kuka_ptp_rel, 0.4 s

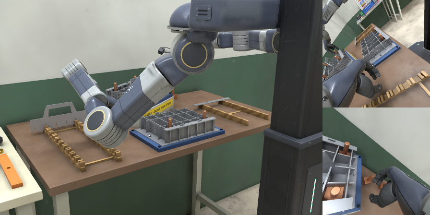R joints 13 86 -94 27 79 -49 22, 769 -194 124, -1 1 -100, 100 -5 -1, 32, tips 15 23 124, 24 70 125, 7 70 125, -10 40 66, -21 39 60. L joints 58 51 -58 79 81 -101 -78, 459 270 78, 0 0 -100, 0 100 0, 19, tips 15 -30 124, 24 -64 125, 6 -64 125, -10 -41 66, -21 -39 59. Torso joints 614. Base. Camera -590 765 505, 79 -54 -30, -56 -83 0

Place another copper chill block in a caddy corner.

R: PTP_REL {A1 -1.50, A2 -0.28, A3 1.08, A4 -3.11, A5 0.96, A6 -0.12, A7 -2.94}
R: GRIP(32.6)
L: PTP_REL {A1 -0.06, A2 0.08, A3 0.04, A4 -0.17, A5 0.05, A6 -0.01, A7 -0.06}
L: GRIP(18.9)
